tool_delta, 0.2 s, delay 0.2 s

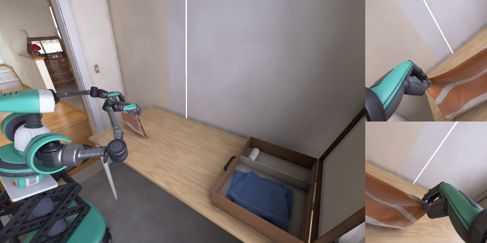R -334 573 1096, 30 90 31, 72 -43 54, 0, tips 18 44 122, 22 61 127, 3 58 126, -13 51 122, -27 52 109. L -491 573 1290, 38 90 22, -69 43 -58, 0, tips 20 -48 121, 16 -62 126, 4 -53 124, -12 -51 122, -28 -53 110. Base. Camera 785, -1 50 86, 100 1 0

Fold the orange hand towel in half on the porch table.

R498460511503500500499t502527485i497477491m501490495r500500500l500500500 L499540510498500500500t500476486i504524491m500507496r500500500l500500500
